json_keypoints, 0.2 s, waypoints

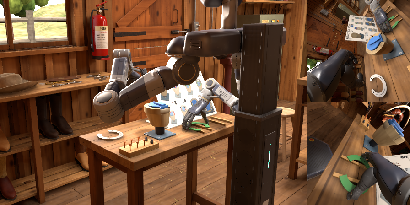R 348 -208 812, 0 0 -100, 19 98 0, 96, tips 17 -23 117, 21 116 119, 4 115 120, -12 111 119, -28 106 101. L 468 144 1037, 34 -1 -94, -30 95 -12, 20, tips 17 -22 106, 17 -71 107, 6 -44 74, -10 -40 66, -21 -39 60. Base. Camera -748 1137 1394, 71 -66 -25, -69 -73 -1
{"right": {"points": [348.1, -208.0, 932.3, 337.1, -264.8, 812.3, 358.8, -150.9, 812.4], "thumb": [16.6, -22.7, 117.3], "index": [21.2, 116.2, 118.5], "middle": [3.9, 115.3, 120.4], "ring": [-12.5, 111.3, 119.3], "little": [-28.0, 106.3, 101.0]}, "left": {"points": [427.3, 144.7, 1149.7, 462.1, 162.7, 1034.6, 474.2, 124.6, 1039.3], "thumb": [16.6, -22.4, 106.3], "index": [16.9, -71.5, 107.5], "middle": [6.2, -43.7, 74.0], "ring": [-10.0, -40.1, 66.2], "little": [-21.3, -39.0, 59.7]}, "base": [0.0, 0.0, 0.000]}

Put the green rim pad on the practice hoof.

{"right": {"points": [348.3, -208.1, 933.3, 337.3, -265.1, 813.4, 359.0, -151.2, 813.2], "thumb": [12.7, -19.6, 117.3], "index": [21.1, 106.3, 122.6], "middle": [4.0, 109.4, 121.8], "ring": [-11.8, 108.9, 120.2], "little": [-28.0, 105.7, 101.5]}, "left": {"points": [427.4, 144.8, 1149.7, 462.2, 162.8, 1034.5, 474.4, 124.6, 1039.3], "thumb": [16.9, -22.2, 106.3], "index": [16.5, -71.6, 107.8], "middle": [6.2, -43.8, 74.4], "ring": [-10.0, -40.1, 66.5], "little": [-21.0, -39.0, 60.0]}, "base": [-0.2, 0.0, 0.000]}
